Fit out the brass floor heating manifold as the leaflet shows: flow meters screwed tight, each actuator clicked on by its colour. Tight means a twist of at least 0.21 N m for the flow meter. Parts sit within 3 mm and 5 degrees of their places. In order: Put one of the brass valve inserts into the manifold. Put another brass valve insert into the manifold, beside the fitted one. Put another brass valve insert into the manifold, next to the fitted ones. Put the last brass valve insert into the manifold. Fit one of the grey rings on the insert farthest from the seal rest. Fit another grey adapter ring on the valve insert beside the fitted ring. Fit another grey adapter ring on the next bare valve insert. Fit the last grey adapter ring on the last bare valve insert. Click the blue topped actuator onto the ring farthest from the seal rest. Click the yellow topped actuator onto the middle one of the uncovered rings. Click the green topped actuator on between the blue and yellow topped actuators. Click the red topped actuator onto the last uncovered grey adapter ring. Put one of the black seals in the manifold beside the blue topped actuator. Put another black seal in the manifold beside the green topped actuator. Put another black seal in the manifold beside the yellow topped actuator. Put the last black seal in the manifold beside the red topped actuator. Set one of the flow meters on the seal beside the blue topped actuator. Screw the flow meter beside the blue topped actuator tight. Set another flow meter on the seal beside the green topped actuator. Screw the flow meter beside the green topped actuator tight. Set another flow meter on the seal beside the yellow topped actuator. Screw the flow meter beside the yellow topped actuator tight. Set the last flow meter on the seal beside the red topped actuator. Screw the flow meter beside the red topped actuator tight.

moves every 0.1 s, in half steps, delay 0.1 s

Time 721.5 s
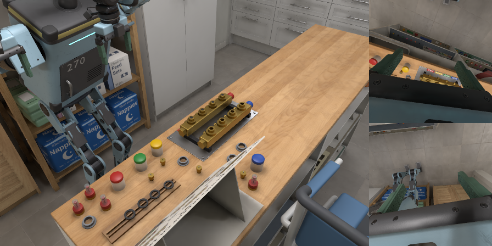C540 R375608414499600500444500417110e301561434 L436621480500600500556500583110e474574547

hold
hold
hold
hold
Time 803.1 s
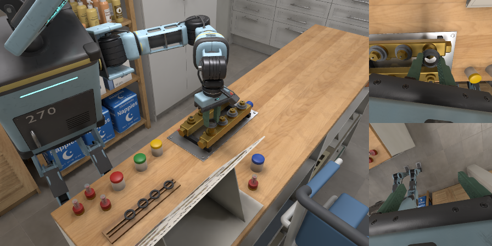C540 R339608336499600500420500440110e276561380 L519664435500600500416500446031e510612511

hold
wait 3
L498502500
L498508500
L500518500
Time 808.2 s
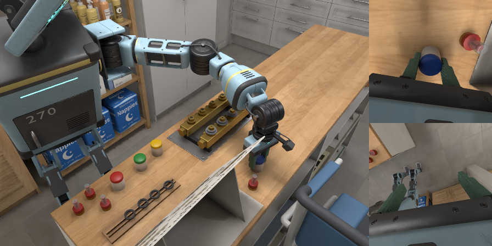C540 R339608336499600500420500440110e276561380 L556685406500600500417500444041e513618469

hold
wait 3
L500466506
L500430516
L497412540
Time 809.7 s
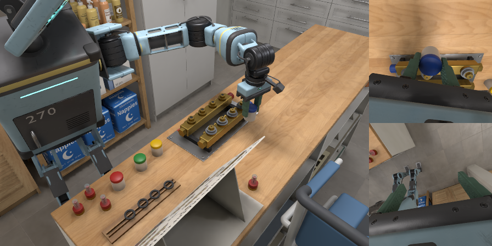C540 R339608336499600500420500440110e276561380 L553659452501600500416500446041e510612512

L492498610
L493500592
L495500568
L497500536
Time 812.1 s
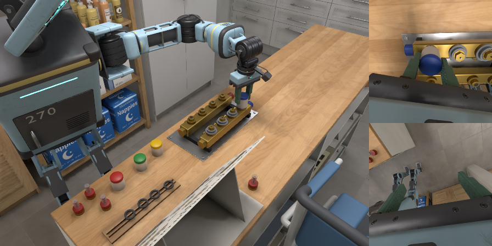C540 R338608336499600500420500440110e276561380 L551667471501600500416501446041e501617529

hold
hold
L500514500
L500504500
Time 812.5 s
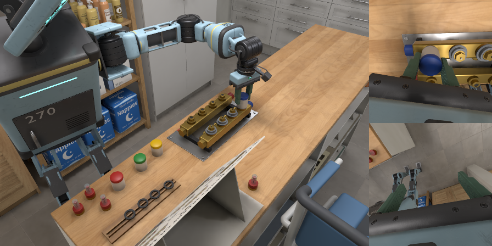C540 R339608336499600501420500440110e276561380 L552667471501600500416501446041e501617529

L500498500
L500492500
L500490500
hold
hold
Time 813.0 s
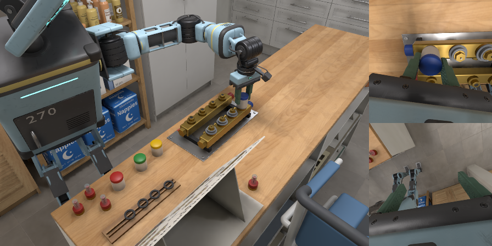C540 R339608336499600500420500440110e276561380 L552667471501600500416500446041e501617529

L500490500500500502511
hold
hold
hold
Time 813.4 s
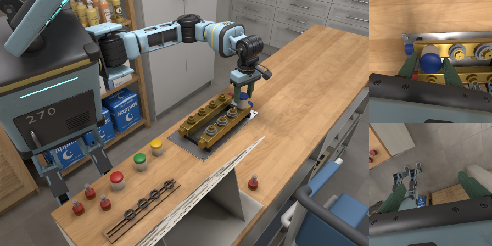C540 R339608336499600500420500440110e276561380 L552665471500600500416500446052e502617528

hold
hold
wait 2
L500470500
L498442500
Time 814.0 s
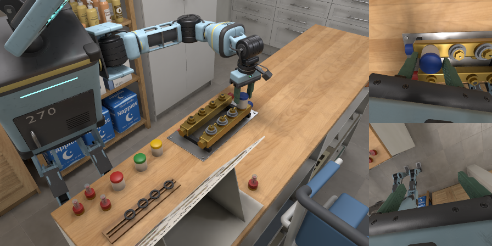C540 R339608336499600500420500440110e276561380 L552663471500600500416500446052e502617528

L490440494
L478458488
L454482473
L431504461
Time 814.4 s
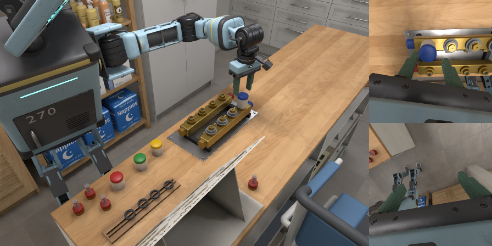C540 R339608336499600500420500440110e276561380 L548654469500600500416500446052e502616528

L415516455
L409520453
L409520451
L409520451
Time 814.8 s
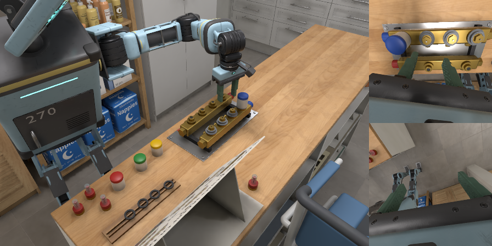C540 R339608336499600500420500440110e276561380 L530657459500600500416500446052e502616528

L409520451500498502500
L409520451
Re500500498 L411520451e519486466
L411520451e521480458
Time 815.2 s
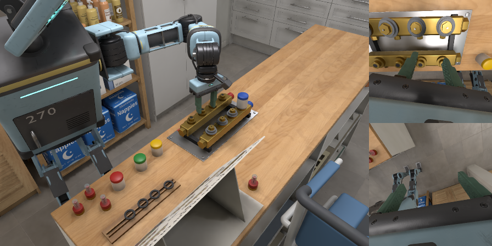C540 R339608336499600500420500440110e276561380 L510662448500600500416500445052e505615523

L407518447
L405520449500500500500
L409520451
L411520451e525480418
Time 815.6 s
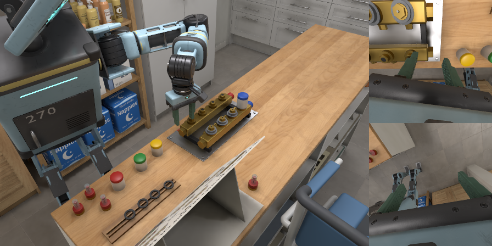C540 R339608336499600500420500440110e276561379 L490666437500600500416501445052e510611509

L413522453
L421524457
L444528469
L468528484
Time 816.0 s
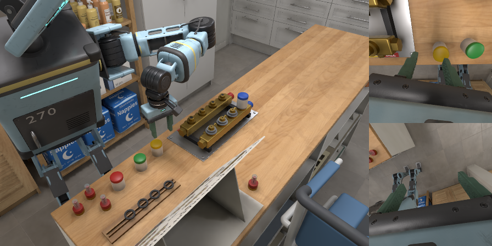C540 R339608336499600500420500440110e276561380 L472672427500600500416500445052e514609490

L486520494
L496510498
L500502498500498500500
hold
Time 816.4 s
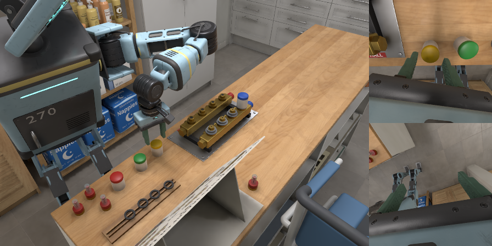C540 R339608336499600500420500440110e276561379 L470674426500600500417500444052e514610488

hold
hold
L502526500
L502552502
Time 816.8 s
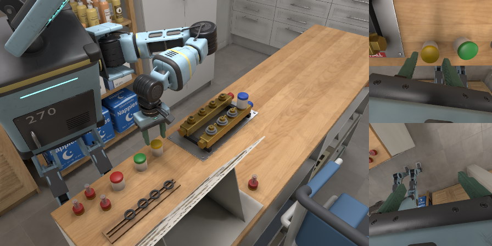C540 R339608336499600500420500440110e276561379 L470676426500600500417500444052e514611487

L500554502e502520496
L500538500e500512494
L500520500e500502496
Le500502500
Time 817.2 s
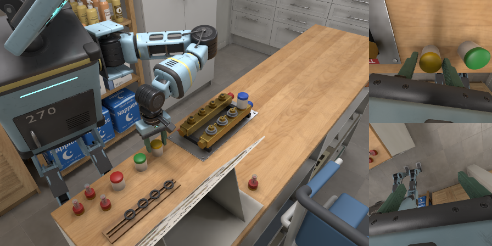C540 R339608336499600500420500440110e276561379 L470685426500600501417500444052e514614486

hold
L500498500500500500460
L500500500500500500460
L500500498500500500460
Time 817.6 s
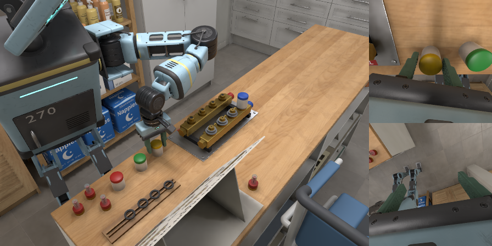C540 R339608336499600500420500440110e276561379 L470685426500600500417500444042e514614486

L500500500500500500490
L500500500500500500490
L500500500500500500490
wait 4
L508470502
L520440506
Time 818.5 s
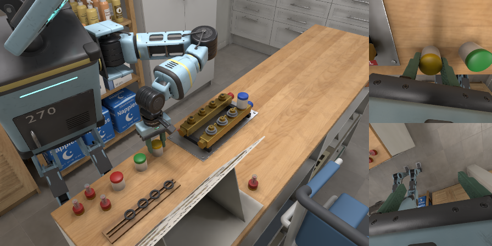C540 R339608336499600500420500440110e276561379 L471683426500600500417500444041e514613487

L544428515
L564432523500502500500
L578442529
L586454531
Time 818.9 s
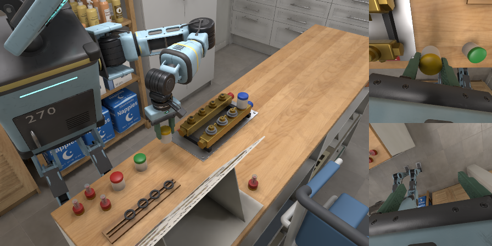C540 R339608336499600500420500440110e276561379 L485667432500600500416500445041e512610502

L586462529
L582468527
L574476525
L570480525
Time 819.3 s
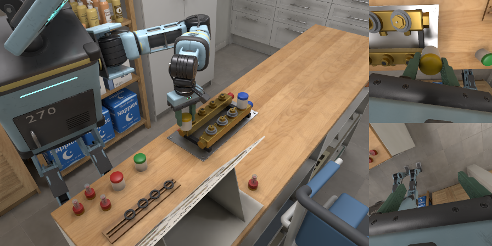C540 R339608336499600500420500440110e276561379 L502661437500600500416500445041e509612513

L578480527500502500500
L588480529
L593484533
L590490531
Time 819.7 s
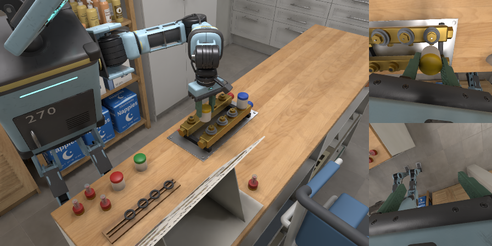C540 R339608336499600500420500440110e276561379 L521657444499600500416499446041e507613518

L570504525500500498500
L544514515
L522514506
L510506502
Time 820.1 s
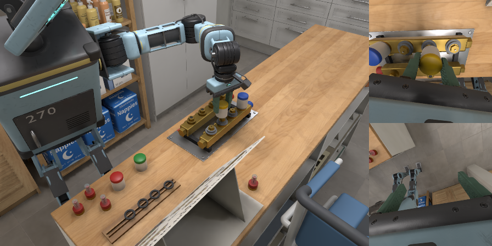C540 R339608336499600500420500440110e276561379 L530659447500600500416500446041e506614520

hold
hold
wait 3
L498506500
L498514500
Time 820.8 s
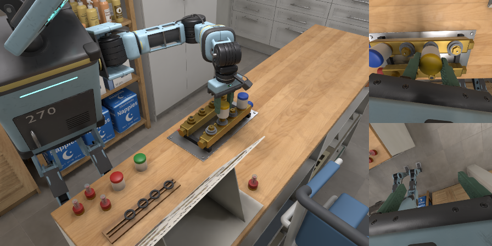C540 R339608336499600500420500440110e276561379 L530660447500600500416500446041e506614520

L500518500
L500520500
L500522500
L500522500
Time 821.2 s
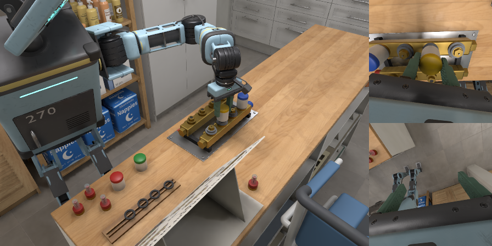C540 R339608336499600500420500440110e276561379 L530664447500600500416500446041e506615520

L500516500
hold
hold
hold
L500504500
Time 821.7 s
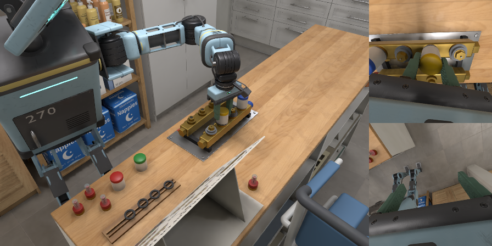C540 R339608336499600500420500440110e276561379 L530666447500600500416500446041e506615520

L500512500
L500518500
L500524500
hold
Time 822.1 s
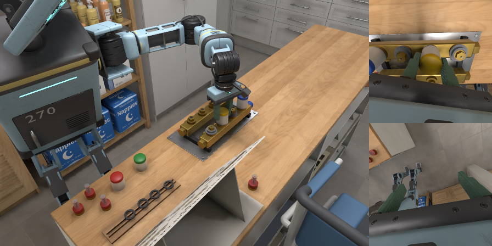C540 R338608336499600500420500440110e276561379 L530667447501600500416500446042e506615520

hold
L500512502
L500504502
L500496502
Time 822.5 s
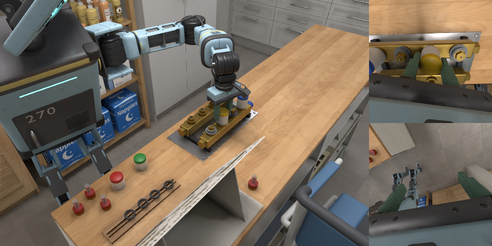C540 R339608336499600501420500440110e276561379 L530667447501600499416500446041e506615520

L500490502
hold
hold
hold
L500490500500500500511
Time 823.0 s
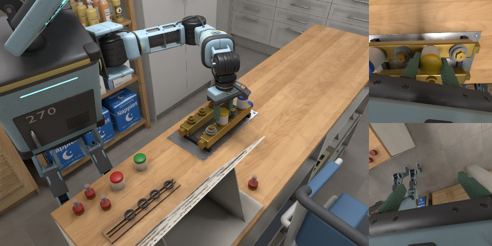C540 R339608336499600500420500440110e276561380 L530667447500600500416500446041e506615520

hold
hold
hold
hold
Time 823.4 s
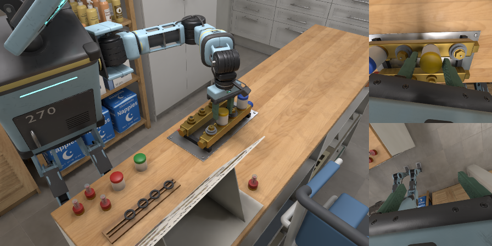C540 R339608336499600500420500440110e276561379 L530665447500600500416500446052e506615520

hold
hold
L500470502500504500500
L500440500500508500500
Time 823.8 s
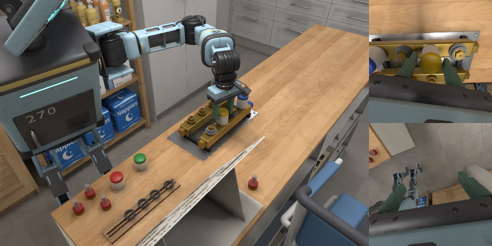C540 R339608336499600500420500440110e276561379 L530661447500600500415500448052e506615520

L492440494500510500500
L478460488500510500500
L452484475500512500500
L427506463500514500500
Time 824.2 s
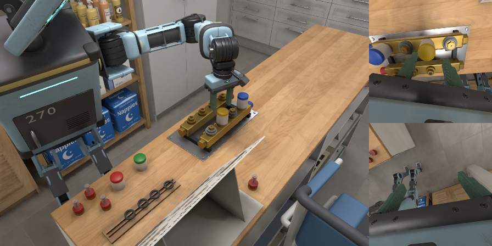C540 R339608336499600500420500440110e276561379 L525654445500600500411500454052e507613518

L413520455502514500500
L411522453500514500500e515490464
L409522451500516502500
L409520453500516502500
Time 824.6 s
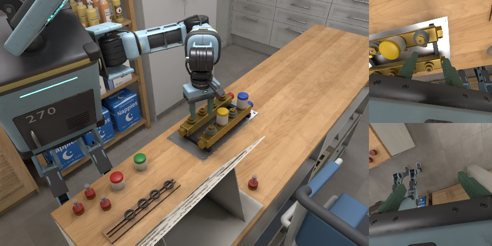C540 R339608336499600500420500440110e276561379 L506658434501600500407501464052e510612510

L409522453500516502500
L409522453500514500500
L409522453500516500500e513490420
L409522453498516502500e509488418
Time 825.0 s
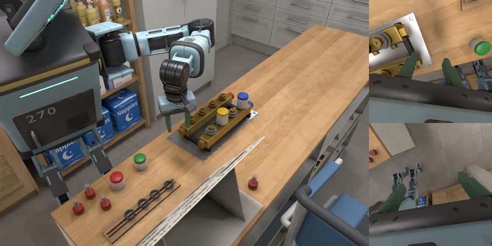C540 R339608336499600500420500440110e276561379 L486663424501600501403501476052e513610495

L411522453498516502500
L411524453500516500500
L413524453500514500500
L419526457500514500500
